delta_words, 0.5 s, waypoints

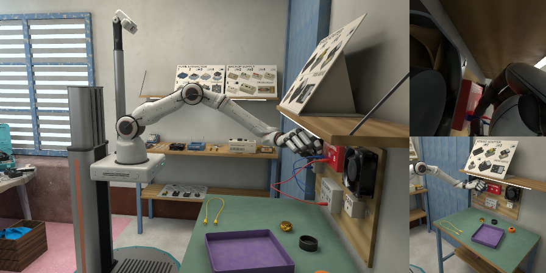R 429 251 997, 45 53 -72, -12 -76 -64, 0, tips 24 52 155, 26 80 158, 9 64 89, -14 62 79, -32 60 72. Base. Camera 1297, 0 18 98, 100 -1 0

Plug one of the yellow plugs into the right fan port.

R left 8 up 4 away 6 open 11t500491500i499510499m500498510r500494508l501496510 B500500500
